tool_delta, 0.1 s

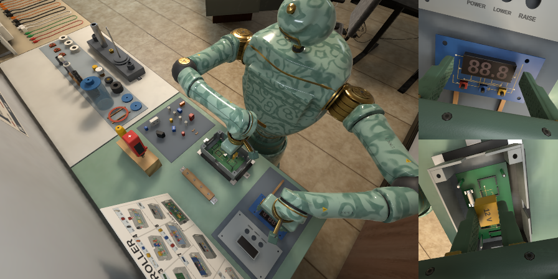R 95 660 328, -1 100 1, -71 1 -71, 25. L 219 712 100, 0 100 -1, -71 1 70, 86. Base. Camera 1616, 0 86 51, 100 0 0

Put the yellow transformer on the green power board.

R507502525500501500475 L500501500 B500500500
